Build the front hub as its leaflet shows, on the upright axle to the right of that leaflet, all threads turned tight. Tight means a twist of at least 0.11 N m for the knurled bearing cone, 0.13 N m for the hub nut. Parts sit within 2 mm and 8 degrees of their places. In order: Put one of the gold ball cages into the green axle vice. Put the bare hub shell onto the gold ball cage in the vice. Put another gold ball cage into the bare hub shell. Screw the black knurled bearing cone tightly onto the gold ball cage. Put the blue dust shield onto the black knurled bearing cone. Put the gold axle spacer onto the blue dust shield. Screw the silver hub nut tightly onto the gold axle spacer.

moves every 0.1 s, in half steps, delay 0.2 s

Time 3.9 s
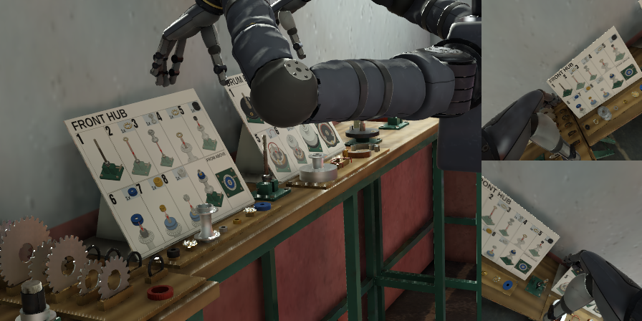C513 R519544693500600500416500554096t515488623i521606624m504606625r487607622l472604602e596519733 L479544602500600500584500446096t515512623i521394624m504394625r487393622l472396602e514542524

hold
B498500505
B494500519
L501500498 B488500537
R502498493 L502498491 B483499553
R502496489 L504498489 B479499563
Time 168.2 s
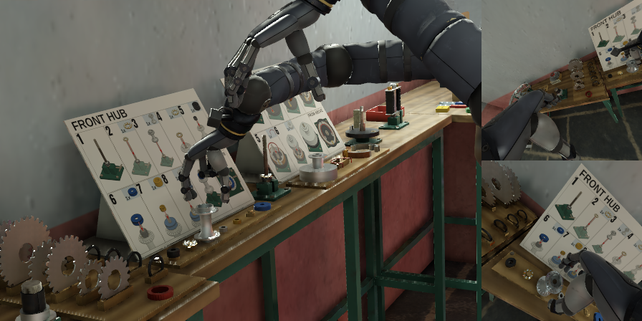C513 R478603626500600500414500550063t515508625i524586625m506586625r490540566l478539560e546551680 L512544533500600500599500488096t515512623i521394624m504394625r487393622l472396602e577542479

R488540509
R490548509
R495540503
R500528500
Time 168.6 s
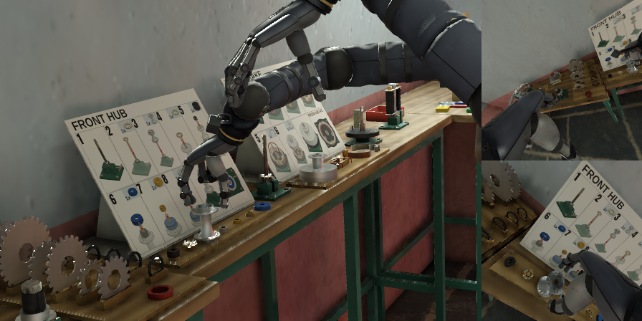C513 R477609627500600500414500550063t515508625i524586625m506586625r490540566l478539560e546554680 L512544533500600500599500488096t515512623i521394624m504394625r487393622l472396602e577542479

R502518500
hold
hold
hold
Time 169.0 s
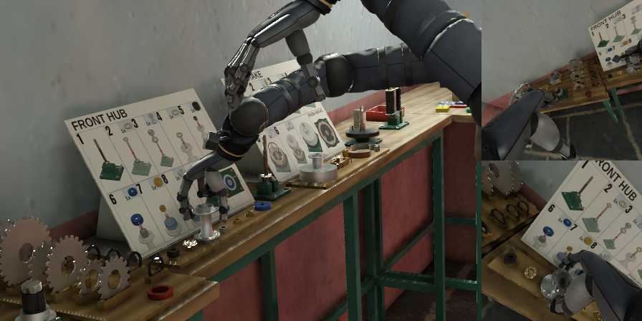C513 R477615627500600500414500550063t515508625i524586625m506586625r490540566l478539560e547557679 L512544533500600500599500488096t515512623i521394624m504394625r487393622l472396602e577542479

Rt500504500i500495500m500495500
hold
Ri500495500m500495500
Rt500503500i500495500m500495500
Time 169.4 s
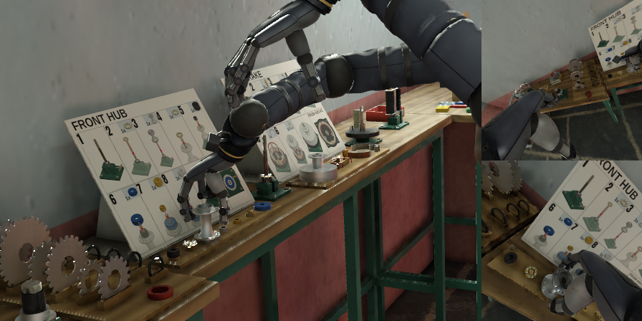C513 R476615627500600500414500550057t515510625i524582625m506582625r490540566l478539560e547557679 L512544533500600500599500488096t515512623i521394624m504394625r487393622l472396602e577542479

Rt500504500i500495500m500495500
Ri500495500m500495500
Rt500504500i500495500m500495500
Rt500504500i500495500m500495500
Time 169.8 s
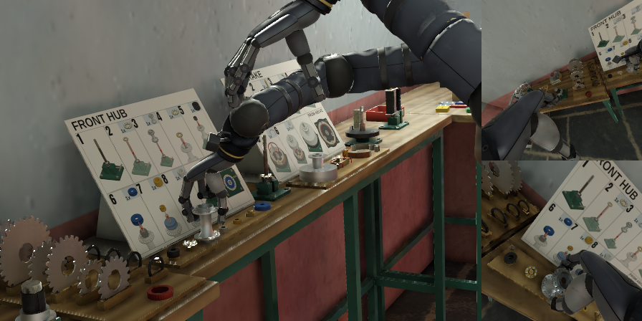C513 R476615627500600500414500550047t515514625i524577625m506576625r490540566l478539560e547557679 L512544533500600500599500488096t515512623i521394624m504394625r487393622l472396602e577542479

Rt500504500i500495500m500495500
Rt500505500i500495500m500495500
Rt500505500i500495500m500495500
Rt500505500i500495500m500495500
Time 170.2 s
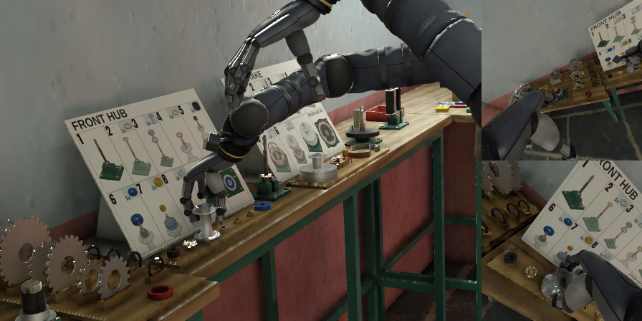C513 R476615627500600500414500550038t515518625i524571625m506571625r490540566l478539560e547557679 L512544533500600500599500488096t515512623i521394624m504394625r487393622l472396602e577542479

Rt500501500i500499500m500495500
Rm500495500
R500498500i500501500m500495500
Rm500495500
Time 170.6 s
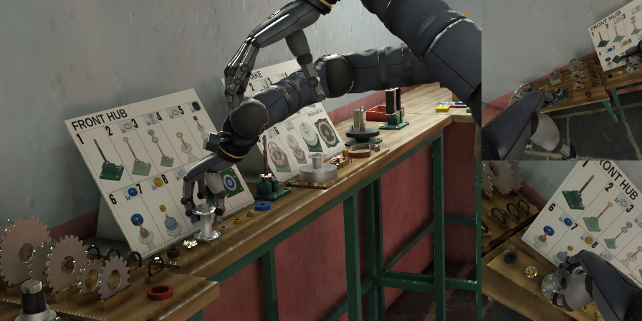C513 R476615627500600500414500550031t515520625i524569626m506564625r490540566l478539560e547557679 L512544533500600500599500488096t515512623i521394624m504394625r487393622l472396602e577542479

Rm500495500
Rt500505499i500498499m500499499l501500499
Rt501510498i500496499m500498498r500500498l501500498
Rt500508499m500499499r500500497l501500497
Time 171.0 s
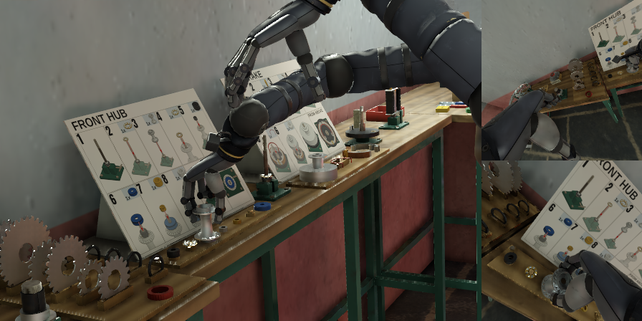C513 R476614627500600500414500550030t515520625i524569626m506561626r490540566l479539560e547557679 L512544533500600500599500488096t515512623i521394624m504394625r487393622l472396602e577542479

Rt500506499
Rt500504500r500500497l500500497
Rm500497499
hold
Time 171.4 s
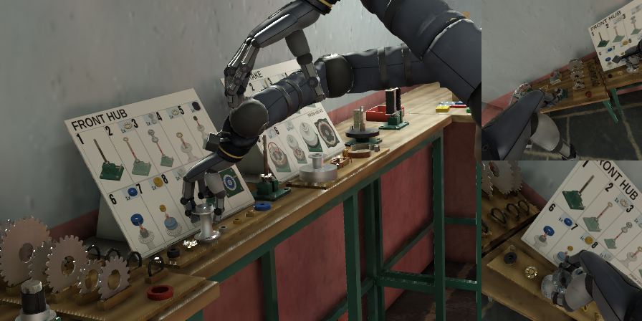C513 R476615627500600500414500550027t515523624i524569625m506562625r490540564l479539557e547557679 L512544533500600500599500488096t515512623i521394624m504394625r487393622l472396602e577542479

Rr500501499l500501499
hold
hold
R500498502
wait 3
R502484500
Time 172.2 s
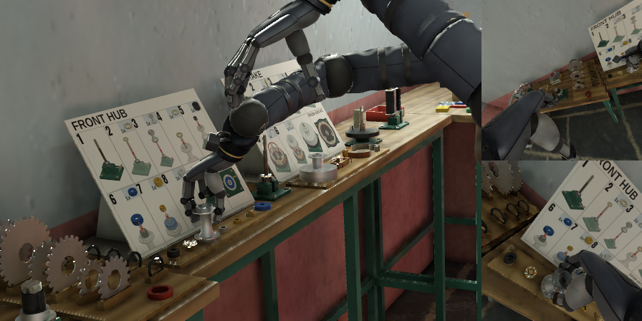C513 R476615627500600500414500550028t515522625i524568625m506561625r490541561l479540555e547557679 L512544533500600500599500488096t515512623i521394624m504394625r487393622l472396602e577542479

R502468501
R504456509
R510450524
R520454551t501506499i499497500r499501499
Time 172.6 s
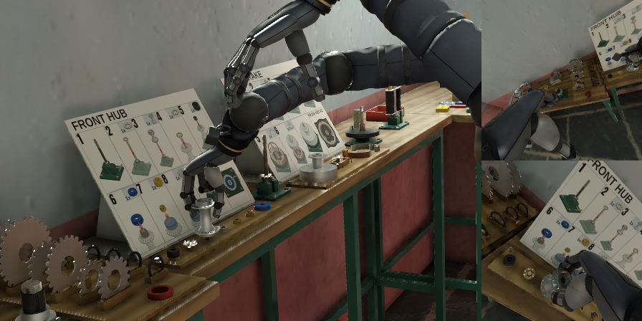C513 R477611627500600500414500550027t515522625i524568625m506561625r490541561l479540555e547555680 L512544533500600500599500488096t515512623i521394624m504394625r487393622l472396602e577542479

R528460575l500500499
R535466588t501506499i499496499r500501498
R536464592t501505499i499495499
R537466594r500500499
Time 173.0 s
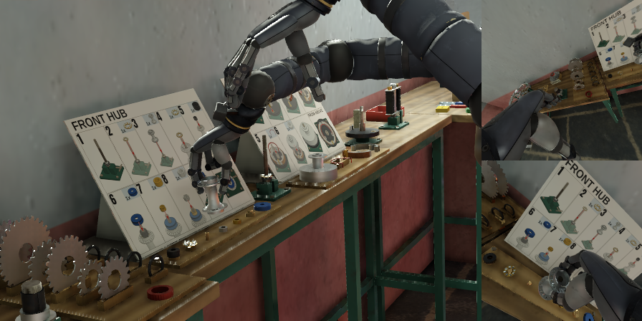C513 R482601642500600500414500550026t515524624i524569626m506559624r490542560l478540554e551549696 L512544533500600500599500488096t515512623i521394624m504394625r487393622l472396602e577542479

R537464594
R537464594
R537464594
R536464592
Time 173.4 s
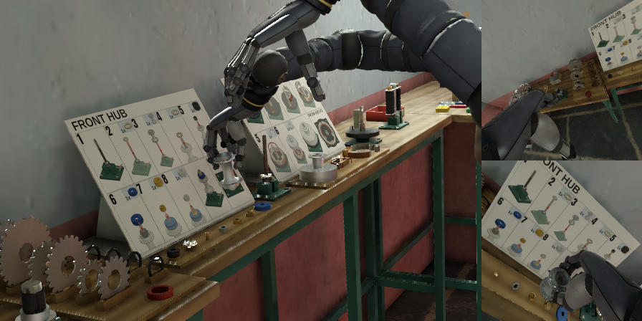C513 R489595659499600500414500550025t515524624i524569625m506559624r490542559l478540554e558546710 L512544533500600500599500488096t515512623i521394624m504394625r487393622l472396602e577542479

R536464592
R536464592
R537464594
R537466594
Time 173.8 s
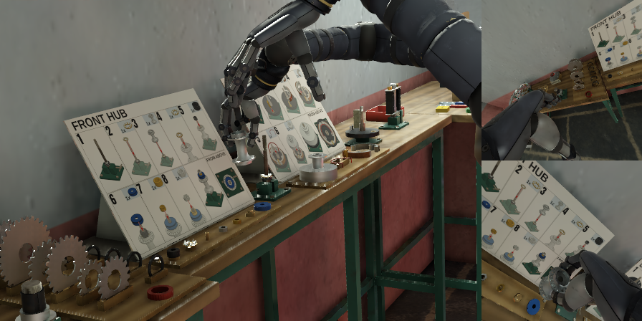C513 R497586682500600500414500550025t515524624i524569625m506559624r490542559l478540554e575543728 L512544533500600500599500488096t515512623i521394624m504394625r487393622l472396602e577542479

R536464592
R535466586
R531472577
R521486555t500504500
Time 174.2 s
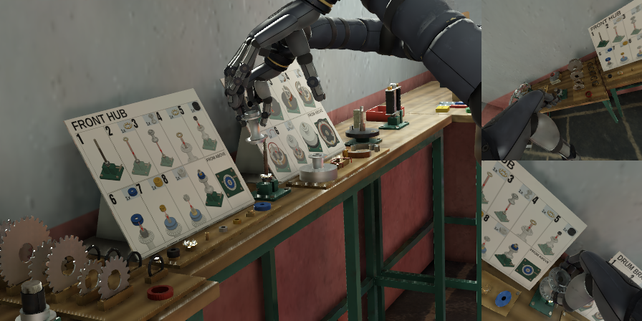C513 R504580699500600500414500550025t515524624i524569625m506559624r490542559l478540554e587542736 L512544533500600500599500488096t515512623i521394624m504394625r487393622l472396602e577542479

R512498534
R505504513
hold
hold
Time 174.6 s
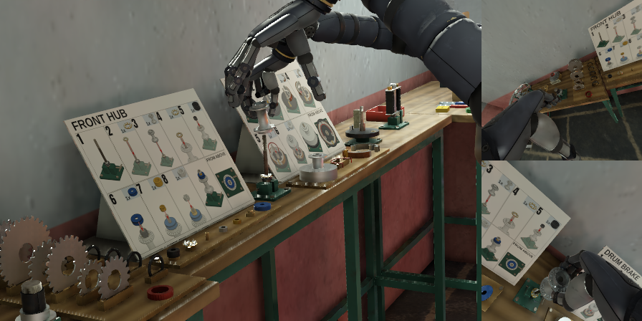C513 R508578710500600500414500550026t515523625i524569625m506559624r490542559l478540554e597543741 L512544533500600500599500488096t515512623i521394624m504394625r487393622l472396602e577542479

hold
hold
hold
R502498501499500502500
